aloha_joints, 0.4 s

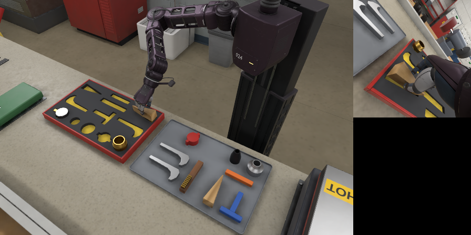R joints 70 61 -93 118 36 -55 53, 485 -191 65, 5 -10 -99, 95 32 2, 12, tips 13 21 105, 13 55 106, 5 37 56, -8 35 50, -18 34 46. Torso joints 741. Base. Camera 861 504 849, -42 -54 -73, -78 62 0
[1.217, 1.060, -1.615, 2.052, 0.636, -0.957, 0.928, 0.15, 0.013, 0.021, 0.105, 0.013, 0.055, 0.106, 0.005, 0.037, 0.056, -0.008, 0.035, 0.050, -0.018, 0.034, 0.046, 0.741, 0.000, 0.000, 0.000]

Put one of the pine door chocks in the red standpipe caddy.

[1.196, 1.036, -1.625, 2.057, 0.551, -1.013, 0.951, 0.00, 0.013, 0.029, 0.104, 0.014, 0.047, 0.104, 0.005, 0.037, 0.056, -0.008, 0.034, 0.051, -0.018, 0.034, 0.045, 0.741, 0.000, 0.000, 0.000]
